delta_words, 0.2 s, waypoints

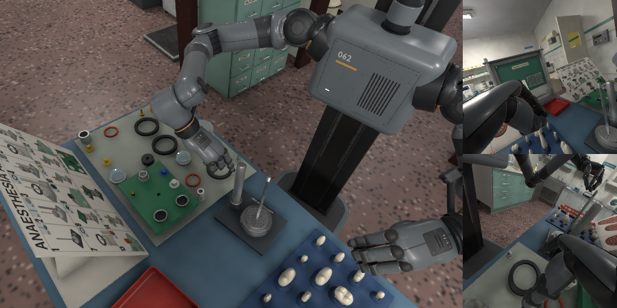R 5 659 511, 14 97 20, 76 2 -65, 60, tips 17 -6 124, 28 97 126, 6 44 75, -13 40 66. L 260 488 201, -55 82 15, 77 44 46, 0, tips 16 -38 123, 24 -49 124, 6 -50 124, -13 -51 121. Base. Camera 723, 6 77 63, 100 -7 0

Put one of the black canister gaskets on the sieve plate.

R right 6 down 19 away 8 tipaway 0 close 3t500504501i501500500m500500499r500501499 L right 0t500497499i500498500m500500499r499499500 B500500500
